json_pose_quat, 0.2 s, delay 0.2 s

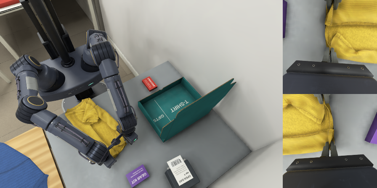R 643 -46 17, -3 10 -99, 97 24 0, 5. L 607 78 17, 3 -11 -99, -97 -24 -1, 4. Base. Camera 887 -8 985, -43 27 -86, 53 85 0
{"right": {"position": [0.643, -0.046, 0.017], "rotation": [0.042, -0.614, -0.788, -0.032], "gripper": 0.005}, "left": {"position": [0.607, 0.078, 0.017], "rotation": [0.032, 0.786, -0.616, 0.046], "gripper": 0.004}, "base": [0.000, 0.000, 0.000]}

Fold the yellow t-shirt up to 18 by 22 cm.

{"right": {"position": [0.637, -0.048, 0.035], "rotation": [0.060, -0.615, -0.786, -0.010], "gripper": 0.002}, "left": {"position": [0.601, 0.077, 0.036], "rotation": [0.054, 0.787, -0.615, 0.025]}}
